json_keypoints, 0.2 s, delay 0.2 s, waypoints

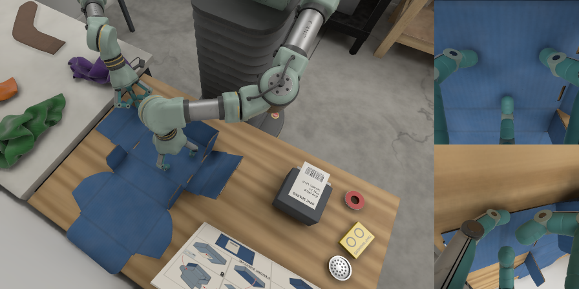R 490 -190 16, 21 38 -90, 44 78 44, 12, tips 0 -4 148, 16 10 108, -16 9 108. L 577 32 16, 1 0 -100, -47 88 0, 79, tips 0 51 146, 40 -23 145, -41 -22 145. Base. Camera 765 309 731, -36 -23 -90, -51 86 -1
{"right": {"points": [463.9, -235.7, 123.8, 482.5, -202.5, 8.8, 496.6, -177.5, 22.8], "thumb": [0.0, -3.9, 148.0], "index": [16.4, 9.8, 108.3], "middle": [-16.5, 9.3, 108.4]}, "left": {"points": [576.0, 31.8, 136.0, 553.3, 75.8, 16.0, 600.1, -11.7, 16.1], "thumb": [0.0, 50.5, 146.0], "index": [39.9, -22.6, 144.7], "middle": [-40.8, -22.2, 145.1]}, "base": [0.0, 0.0, 0.000]}

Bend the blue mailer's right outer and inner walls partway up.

{"right": {"points": [468.6, -227.0, 121.3, 487.7, -191.9, 7.1, 500.8, -168.2, 20.6], "thumb": [0.0, 0.4, 146.6], "index": [16.4, 9.3, 108.7], "middle": [-16.3, 9.1, 108.9]}, "left": {"points": [574.2, 33.4, 117.7, 550.1, 77.3, -2.4, 598.1, -11.4, -2.1], "thumb": [0.0, 48.6, 146.5], "index": [41.2, -23.6, 146.5], "middle": [-42.2, -24.7, 146.4]}, "base": [-0.2, -0.1, 0.001]}
